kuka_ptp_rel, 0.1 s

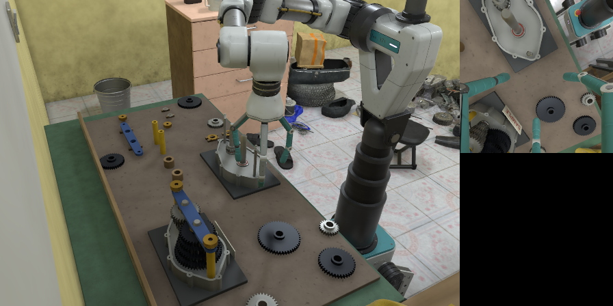R joints 107 3 -97 73 -75 89 123, 513 153 990, -1 -1 -100, -58 81 0, 111, tips 0 -62 200, 54 31 199, -54 31 200. Torso joints 315. Base. Camera 870 830 1563, -31 -76 -57, -93 37 1

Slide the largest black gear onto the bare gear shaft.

PTP_REL {A1 -1.08, A2 -2.74, A3 -0.55, A4 -3.04, A5 -0.40, A6 -0.66, A7 -0.33}
GRIP(112.0)
